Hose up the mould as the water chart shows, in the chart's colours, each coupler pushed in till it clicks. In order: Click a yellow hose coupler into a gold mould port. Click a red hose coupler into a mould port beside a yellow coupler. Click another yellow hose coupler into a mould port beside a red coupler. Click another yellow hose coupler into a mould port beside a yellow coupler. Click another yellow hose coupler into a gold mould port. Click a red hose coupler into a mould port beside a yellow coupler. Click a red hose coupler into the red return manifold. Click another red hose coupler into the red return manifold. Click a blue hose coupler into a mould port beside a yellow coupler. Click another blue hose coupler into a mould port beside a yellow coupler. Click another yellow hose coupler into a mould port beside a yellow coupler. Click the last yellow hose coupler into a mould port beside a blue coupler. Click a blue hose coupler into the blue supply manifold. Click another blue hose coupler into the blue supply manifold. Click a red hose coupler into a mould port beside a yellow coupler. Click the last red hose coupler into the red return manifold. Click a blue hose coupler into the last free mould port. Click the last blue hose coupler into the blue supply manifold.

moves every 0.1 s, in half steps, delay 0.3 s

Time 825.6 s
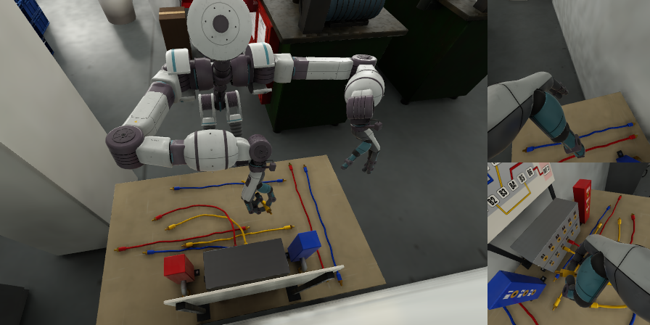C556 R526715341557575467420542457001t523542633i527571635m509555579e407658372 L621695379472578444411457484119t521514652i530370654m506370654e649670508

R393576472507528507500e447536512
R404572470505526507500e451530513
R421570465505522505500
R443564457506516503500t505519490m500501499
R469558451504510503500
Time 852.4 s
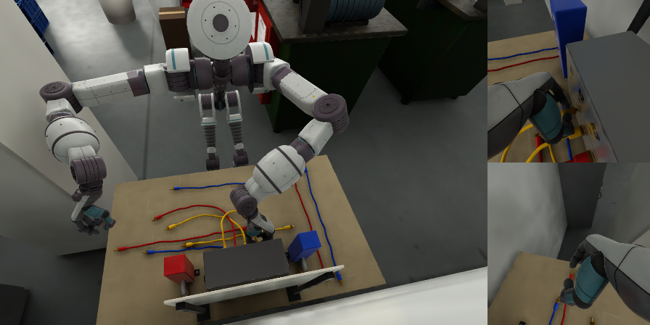C556 R378714318545579457411542484016t524533633i525584635m509554593e316669441 L518749316474585455408463483001t522458633i527429636m509444578e583649405

L503508486
L503506486
L501502486e496496499
L501498486e498492502
L501500492e496494499
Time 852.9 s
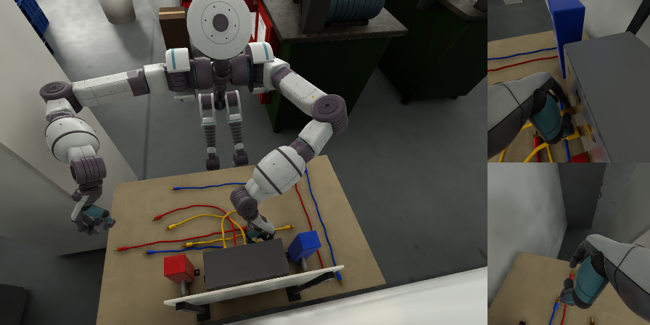C556 R378714318545579457411542484016t524533633i525584635m509554593e316669441 L519749315474585454409463483001t521458633i528429636m509444578e583650405

L501500496
L500502502
L499502506
hold
hold
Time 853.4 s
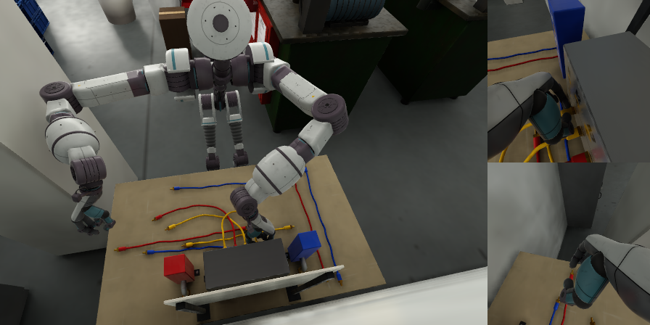C556 R378714318545579457411542484016t524533633i525584635m509554593e316669441 L518749315475585454409463483001t521458633i528429637m509444578e583649405

L499500504
hold
L500500500
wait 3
Lt503483491i502518489
Lt502493497i501508496
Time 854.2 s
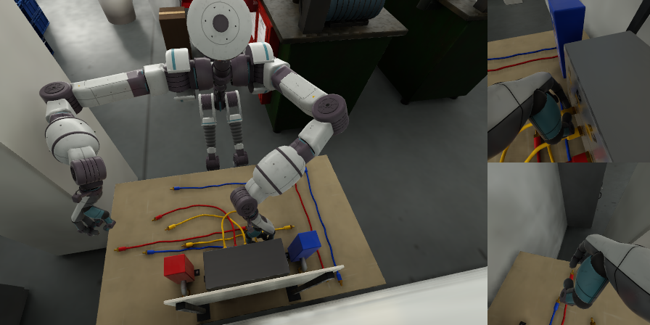C556 R378715317545579457411542484016t524533633i525584635m509554593e316669441 L518749315474585455409463483001t522458633i528429637m509444578e583649405

Lt499500500i499500500
Lt499501500i499499500
Lt500501500
Lt500501500i500499500
Lt501502500i500498500
Lt501506500i499492499m500501503
Lt502511502i498488498m500501507
Lt501509500i498491499m500500507
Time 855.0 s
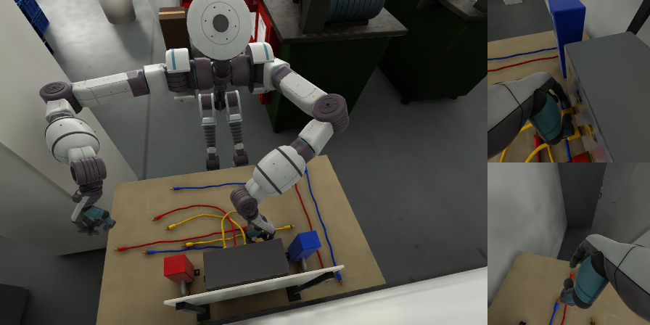C556 R378715317545579457411542484016t524533633i525584635m509554593e316669441 L519749315474585455409463483004t522460633i528427637m509444578e583649405

Lt501503500m500500507
Lt500499499i499500500m500500507
Lt500498500m500501506
Lm500501504
hold
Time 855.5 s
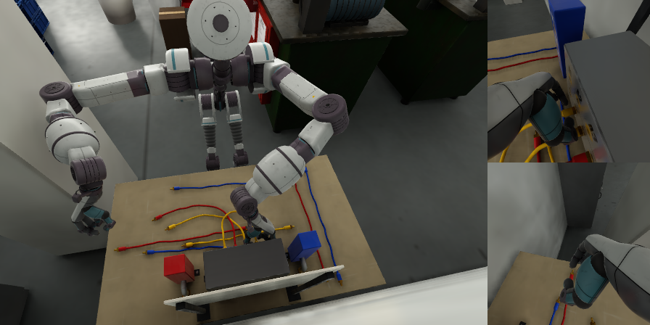C556 R378715317545579457411542484016t524533633i525584635m509554593e316669441 L518749315474585455409463483019t524470634i526416635m509444586e583649405

Lm500500501
hold
R509504504500506502500 L501496504
R520510510499512504500 L502490511
R543520518499524508500 L505478519
R560530526500536512500 L507468528
R583538534501548516500 L515456541
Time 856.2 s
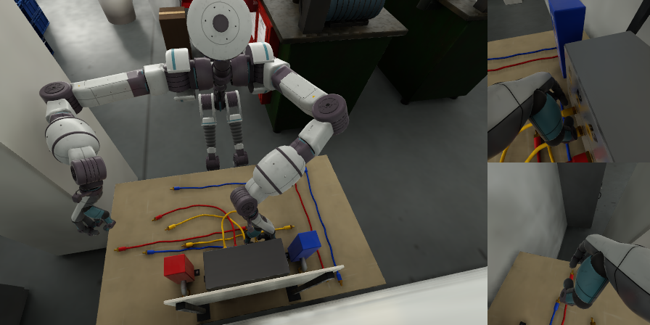C556 R379715318544579457410542485016t524533633i525584635m509554593e316669441 L518749316474585455408463483016t524468634i525416635m509445593e583648405

R596544539503556519500e574488380 L524452554500500502500
R604548542504560521500 L545454562
R604548540506562522500e614490359 L572458562500500502500e576468563
R606552541510562520500e632476362 L600464554498498502500e589470578
R605552538513562519500e645458371 L617470547498498502500e595482587
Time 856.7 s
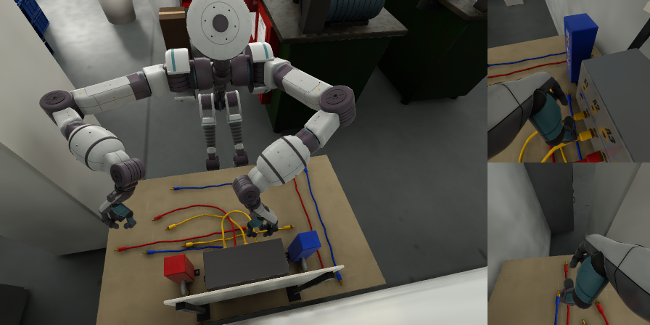C556 R394723325519582446407532516016t524533633i525584635m509554593e326668424 L521740324474585454409463483016t524468634i525416635m509445593e590642411

R603550538515562517500e654452385 L628476543498498502500e596496594
R601548537517562517500e657454402 L631476541e595500601
R593552534518556514500e651458421 L629476541498498502500e590512605
R582558532517550509500e637464441 L626476542498498502500e595542612
R559556523513540507500e607476459 L626476542498498502500e586544614
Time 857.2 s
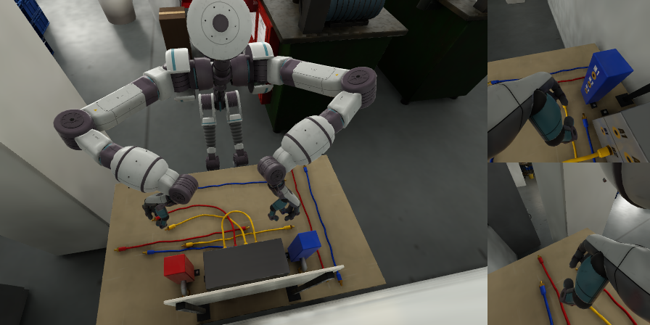C556 R418736335477585454425515565016t524533633i525584635m509554593e358661391 L546730337474583451409462483016t524468634i525416635m509445593e612637431

R540552516509528504500e572502473 L627476540496498501500e578548617
R521542508 L627474538e568554615
R507534503502506498500 L627476540496498501500e558552615
R500518500 L627474540e546538613
L625474540496498501500e536530609
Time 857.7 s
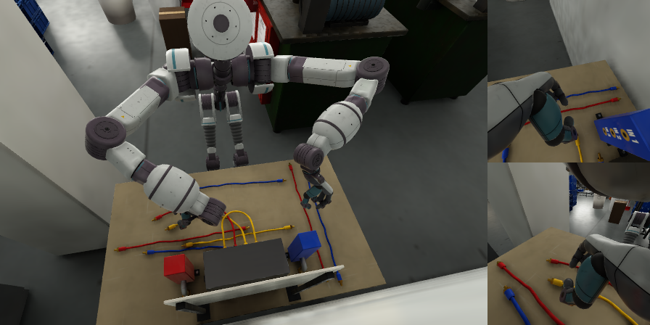C556 R435748343455586475454501589016t524533633i525584635m509554593e389655377 L576725347473582449410460483016t524468634i525416635m509445593e635645459

L617476536496498501500e527530595
L602480532e521526583
L575486522e514526558
L550490514498500500500e508528534
L525496507
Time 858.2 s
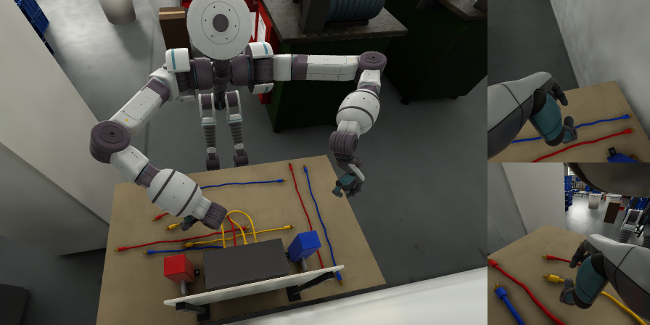C556 R436754344454586479458500591016t524533633i525584635m509554593e391657376 L612717358473579445411458484016t524468634i525416635m509445593e646655487

hold
L500500500500498500500
L498500500
hold
hold
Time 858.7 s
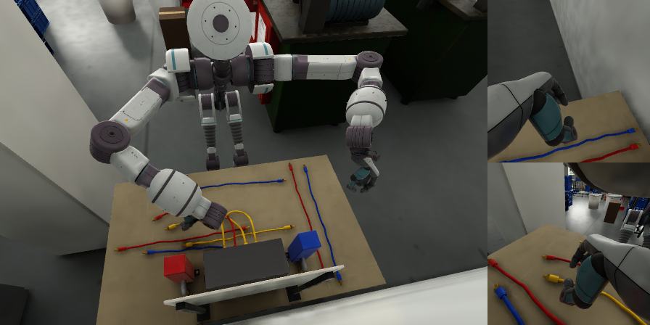C556 R436754344454586479458500591016t524533633i525584635m509554593e391657376 L624715361473579444411458484016t524468634i525416635m509445593e648661496

R494504497
R485508495500498500500
R469518490
R458524484500496500500
R456530484
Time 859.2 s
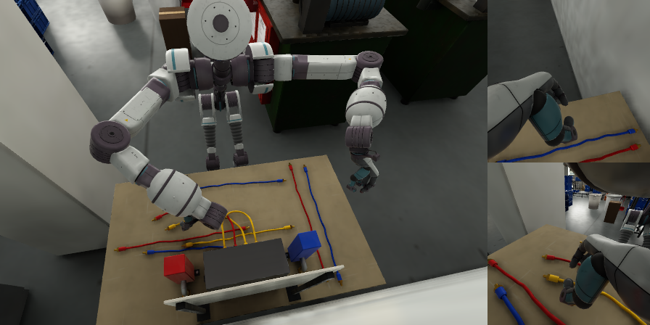C556 R436754344454586479458500591016t524533633i525584635m509554593e390657376 L624715361473579444411458484016t524468634i525416635m509445593e648660496

R464534487500496500500
R477536494
R491534496
R498526498
R500520500
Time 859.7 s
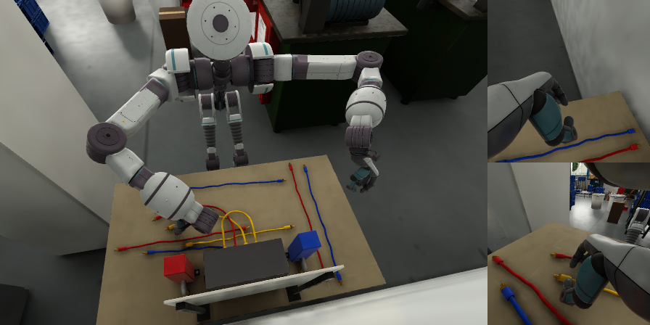C556 R427761340455587478455500590016t524533633i525584635m509554593e386661377 L624715361473579444411458484016t524468634i525416635m509445593e648660496

R500510500
hold
Rt499500501
hold
Ri500500501
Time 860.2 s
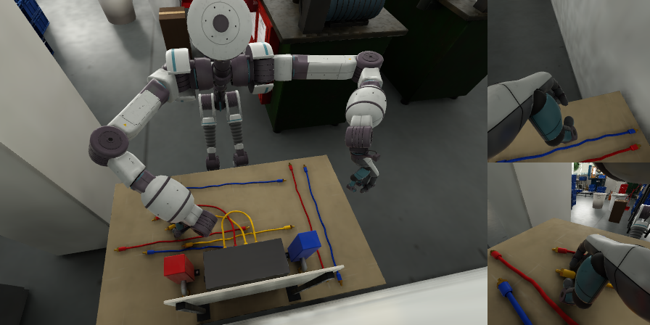C556 R426766340455586477455500589016t525533633i526584635m509554593e386664377 L624715361473579444411458484016t524468634i525416635m509445593e648660496

R500502500t499504501i501496501
R500498500
R500498500t499504500i500495500
R500498500t499503500i500495500
Ri500495500
Rt500502500i501495500
Rt500502500i501495500
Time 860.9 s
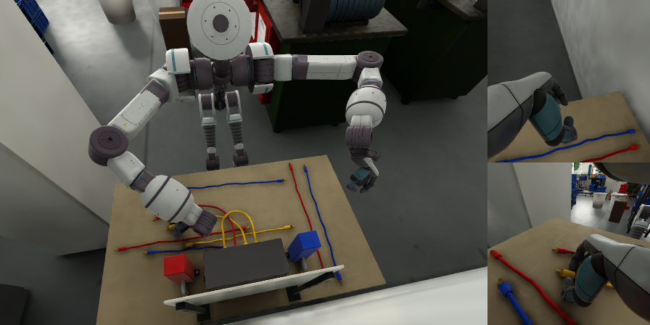C556 R426766340455586477455500589010t525536634i526579636m509554593e386664377 L624715361473579444411458484016t524468634i525416635m509445593e648660496

Rt500503500i501495500
Rt500501499i500498499
Rt501509496i501492495m500500497
Rt502516492i503485491m500499496
Rt503519490i504483489m500499496
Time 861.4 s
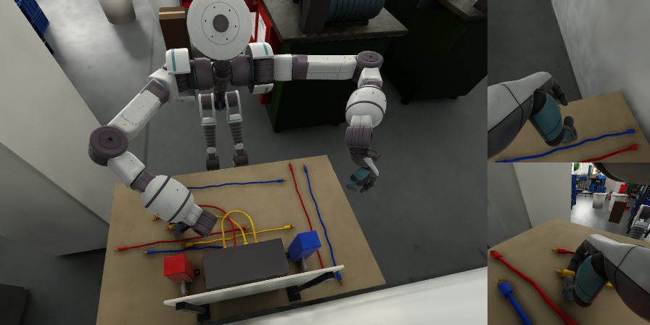C556 R426766340455586477455500589004t524539634i527572636m509554593e386664377 L624715361473579444411458484016t524468634i525416635m509445593e648660496

R500494500m500500496
R502486500t503520491i504481490m500500496e500484502
R506472499500498500500m500500496
R512458500500494498500m500500496
R529444499498484498500
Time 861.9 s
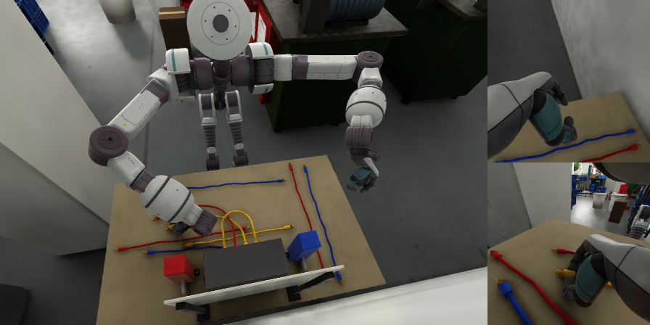C556 R426766340455586477455500589001t524541632i527571634m509554588e386664377 L624715361473579444411458484016t524468634i525416635m509445593e648660496

R547432497496474497500t503520490i504482489m500500496
R572428495496464497500
R591424493497456495500e545442496
R601426493497450495500m500501498
R603426491495448493500
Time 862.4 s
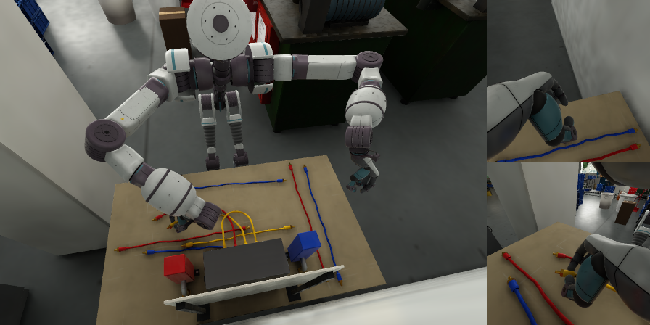C556 R432754339459587472446502584001t524541633i527571635m509554582e387656378 L624715361473579444411458484016t524468634i525416635m509445593e648660496

R605434492495446493500
R608438490498444491500
R610450490500442492500e544460502
R612458487498442491500e538464503
R611468484498444491500e534472502
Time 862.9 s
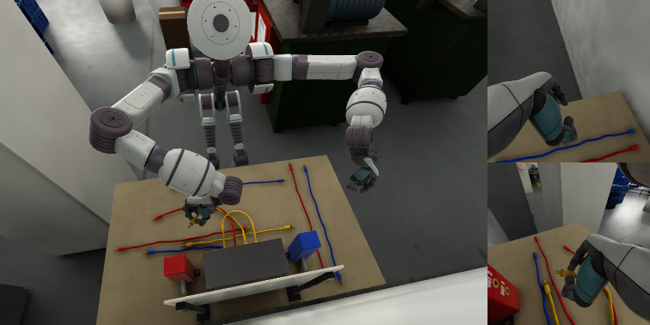C556 R458735337480587455416508553001t524541633i527571635m509555579e398642377 L624715361473579444411458484016t524468634i525416635m509445593e648660496

R601476481500448490500e526484501
R583490471501456492500
R563506459501468494500
R540524451501482496500
R522532449
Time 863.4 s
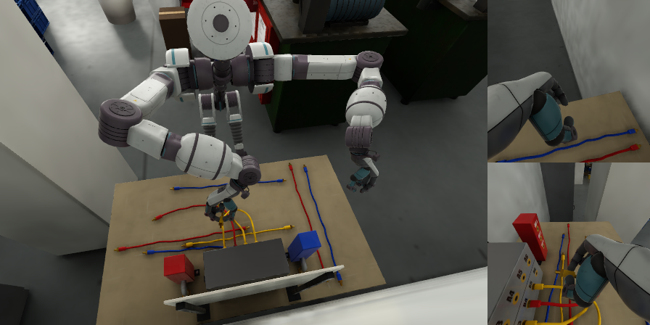C556 R487725333509587452401514506001t524541633i527571635m509555579e409635378 L624715361473579444411458484016t524468634i525416635m509445593e648660496

R509528453498498498500
R505520462
R501510476
R501504486
hold
